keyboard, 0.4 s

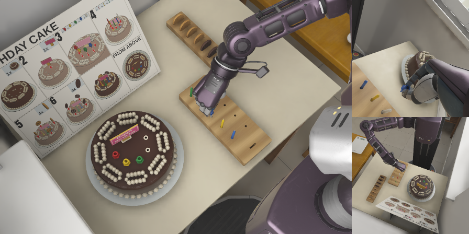R 80 862 391, -2 100 -3, -62 -3 -79, 2, tips 13 29 104, 14 49 105, 5 38 53, -8 36 47, -18 35 43. Base. Camera 991, -1 92 40, 100 1 0

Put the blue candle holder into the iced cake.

> a56 r25 s37 q16 x2
